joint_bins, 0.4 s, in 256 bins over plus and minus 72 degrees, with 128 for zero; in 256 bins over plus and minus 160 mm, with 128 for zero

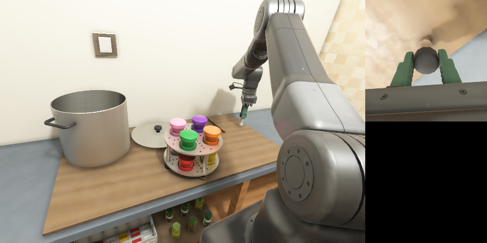R joints 33 68 46 0 65 -83, 605 -428 83, 0 0 -100, 77 -64 0, 34. Torso joints 515. Base. Camera 9 272 451, 78 -43 -45, -46 -89 7

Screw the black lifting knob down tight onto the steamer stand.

126 118 137 128 129 123 49 128 128 128 128
